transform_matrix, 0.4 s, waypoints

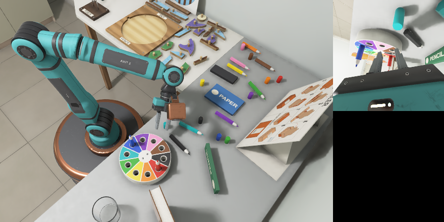R 471 -38 86, 8 -70 -71, 85 42 -32, 34. Base. Camera 704 -513 1027, -22 50 -84, 92 39 -1
matrix: -0.517 0.852 0.080 0.471 0.578 0.417 -0.702 -0.038 -0.631 -0.317 -0.708 0.086; gripper: 0.034
base: 0.000 0.000 0.000

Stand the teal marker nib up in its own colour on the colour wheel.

matrix: -0.795 0.603 0.064 0.526 0.529 0.741 -0.413 -0.005 -0.296 -0.295 -0.908 0.075
